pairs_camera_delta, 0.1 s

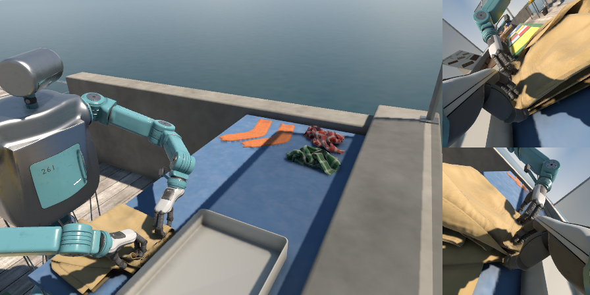R -266 326 923, 12 83 55, 63 -49 60, 36, tips 15 22 124, 21 72 126, 4 73 125. L -186 266 1036, -2 95 33, 35 -30 89, 37, tips 15 -21 124, 21 -73 125, 4 -73 125. Base. Camera 752, -3 -89 -46

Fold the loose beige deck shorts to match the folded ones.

R: position x=+1 y=-1 z=+1 rotation rx=+0.5 ry=-0.1 rz=-0.5 grip=-8 thumb thumb_x=+0 thumb_y=+4 thumb_z=+0 index index_x=+0 index_y=-6 index_z=+0 middle middle_x=+0 middle_y=-5 middle_z=+0 | L: position x=+0 y=+1 z=+0 rotation rx=-0.3 ry=-0.2 rz=+0.3 grip=-7 thumb thumb_x=+0 thumb_y=-3 thumb_z=+0 index index_x=+0 index_y=+5 index_z=+0 middle middle_x=+0 middle_y=+5 middle_z=+0 | base forward=+0 left=+0 turn_left=+0.0
